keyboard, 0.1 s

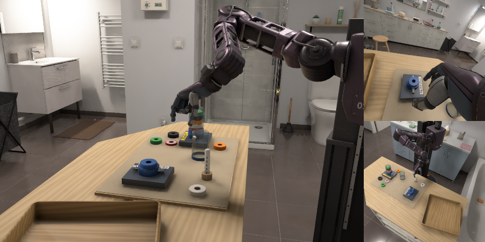R 1 254 847, -25 92 -29, -75 1 66, 32, tips 13 9 105, 13 70 105, 5 36 62, -8 34 55, -18 32 50. Base. Camera 1282, 0 29 96, 100 0 0

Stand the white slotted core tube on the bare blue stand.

> d5 f5 w2 e4 x8 thumb 0 4 -1 index 0 -4 -1
